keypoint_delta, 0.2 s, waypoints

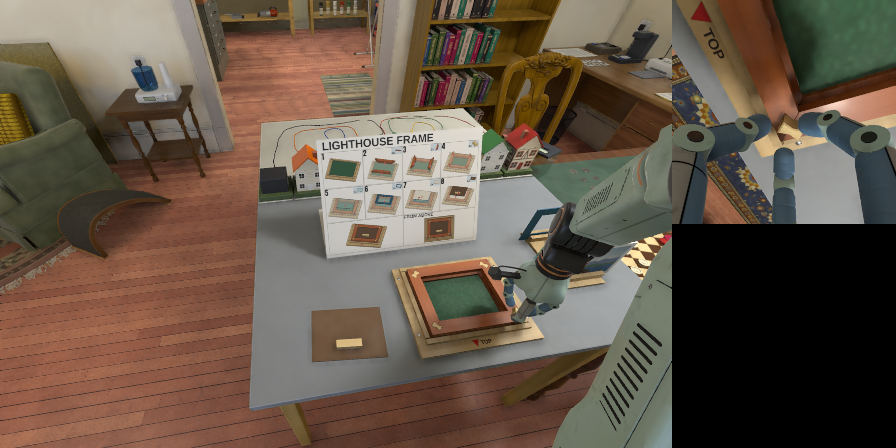R 409 599 313, 2 100 -5, 65 2 76, 26, tips 0 -20 146, 19 11 147, -18 10 146. Base. Camera 659, 0 72 70, 100 0 0

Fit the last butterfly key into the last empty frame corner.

R496499504510501503512499488t500500501i499499499m501500500 B500500500
